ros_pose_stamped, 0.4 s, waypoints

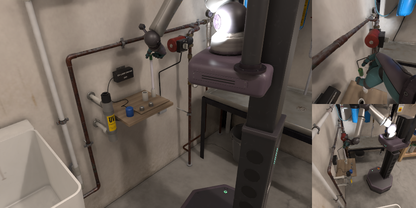R 568 -200 263, 65 -16 -75, -20 -98 3, 18, tips 22 19 124, 21 74 125, 6 30 82, -9 33 67, -20 34 62. Base. Camera -236 842 663, 54 -70 -47, -81 -58 -6
pose: {position: {x: 0.5682, y: -0.2004, z: 0.2626}, orientation: {x: 0.930, y: -0.088, z: 0.353, w: 0.051}}
gripper: {position: 0.0180}
thumb: {thumb_x: 0.0217, thumb_y: 0.0192, thumb_z: 0.1242}
index: {index_x: 0.0211, index_y: 0.0738, index_z: 0.1253}
middle: {middle_x: 0.0058, middle_y: 0.0305, middle_z: 0.0819}
ring: {ring_x: -0.0093, ring_y: 0.0328, ring_z: 0.0675}
little: {little_x: -0.0198, little_y: 0.0339, little_z: 0.0619}
base: {forward: 0.0000, left: 0.0000, turn_left: 0.000}

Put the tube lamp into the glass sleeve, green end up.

pose: {position: {x: 0.5684, y: -0.2005, z: 0.2621}, orientation: {x: 0.930, y: -0.088, z: 0.353, w: 0.050}}
gripper: {position: 0.0198}
thumb: {thumb_x: 0.0217, thumb_y: 0.0193, thumb_z: 0.1242}
index: {index_x: 0.0210, index_y: 0.0736, index_z: 0.1253}
middle: {middle_x: 0.0058, middle_y: 0.0349, middle_z: 0.0726}
ring: {ring_x: -0.0096, ring_y: 0.0334, ring_z: 0.0661}
little: {little_x: -0.0190, little_y: 0.0340, little_z: 0.0624}
